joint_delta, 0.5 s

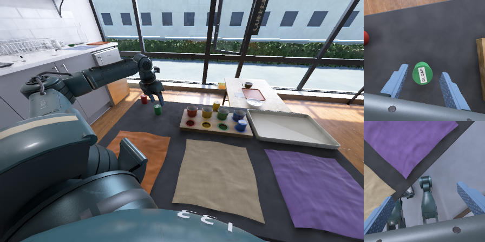R joints 113 49 -85 117 114 -102 72, 358 -179 980, 0 0 -100, 0 -100 0, 110. L joints 116 90 -111 94 87 -81 14, 422 544 856, 25 5 -97, 16 -99 -1, 57. Torso joints 253. Base. Head 43 39. Camera 92 58 1192, 57 53 -63, 68 -73 0

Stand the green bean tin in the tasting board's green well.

L492502497502498511501500 B500500500
